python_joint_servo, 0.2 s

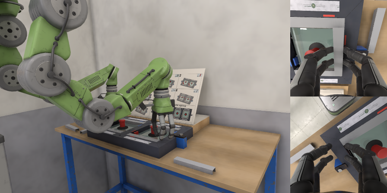R joints 8 -19 51 86 109 161 42, 431 -245 74, 0 1 -100, 52 85 1, 32, tips 19 -24 147, 18 24 146, -18 24 147, -18 -24 147. L joints -8 -4 54 60 120 149 37, 501 138 69, -6 0 -100, 0 100 0, 19, tips 18 16 146, 18 -18 146, -18 -17 146, -18 17 146. Torso joints 714. Base. Camera -189 -697 351, 75 64 -16, 64 -76 -7
right.servo_j([0.141, -0.331, 0.885, 1.496, 1.896, 2.819, 0.730])
right.gripper.move(0.032)
right.move_thumb(0.019, -0.024, 0.147)
right.move_index(0.018, 0.024, 0.146)
right.move_middle(-0.018, 0.024, 0.147)
right.move_ring(-0.018, -0.024, 0.147)
left.servo_j([-0.135, -0.077, 0.947, 1.044, 2.090, 2.595, 0.649])
left.gripper.move(0.019)
left.move_thumb(0.018, 0.016, 0.146)
left.move_index(0.018, -0.018, 0.146)
left.move_middle(-0.018, -0.017, 0.146)
left.move_ring(-0.018, 0.017, 0.146)
torso.move(0.714)
base.move(0.000, 0.000, 0.000)

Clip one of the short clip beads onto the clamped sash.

right.servo_j([0.239, -0.305, 0.855, 1.507, 1.855, 2.853, 0.848])
right.move_index(0.018, 0.024, 0.147)
left.servo_j([-0.133, -0.078, 0.946, 1.046, 2.091, 2.595, 0.650])
left.gripper.move(0.004)
left.move_thumb(0.018, 0.003, 0.141)
left.move_index(0.018, 0.000, 0.139)
left.move_middle(-0.018, 0.000, 0.138)
left.move_ring(-0.018, 0.000, 0.139)
